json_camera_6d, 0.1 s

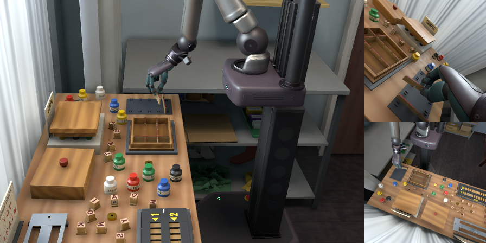R -107 -122 1827, -12 87 48, -95 5 -32, 0, tips 15 41 124, 24 54 125, 6 54 125, -10 41 57, -21 41 52. Base. Camera 1693, 5 -87 -50
{"arm": {"position": [-0.107, -0.122, 1.827], "rotation": [0.303, 0.490, -0.818, -0.946, 0.048, -0.322], "gripper": 0.000, "thumb": [0.015, 0.041, 0.124], "index": [0.024, 0.054, 0.125], "middle": [0.006, 0.054, 0.125], "ring": [-0.010, 0.041, 0.057], "little": [-0.021, 0.041, 0.052]}, "base": [0.000, 0.000, 0.000]}

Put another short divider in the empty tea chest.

{"arm": {"position": [-0.107, -0.108, 1.791], "rotation": [0.517, 0.450, -0.728, -0.849, 0.159, -0.504], "gripper": 0.000, "thumb": [0.017, 0.057, 0.118], "index": [0.022, 0.046, 0.122], "middle": [0.005, 0.045, 0.121], "ring": [-0.010, 0.042, 0.057], "little": [-0.021, 0.042, 0.051]}, "base": [0.000, 0.000, 0.000]}
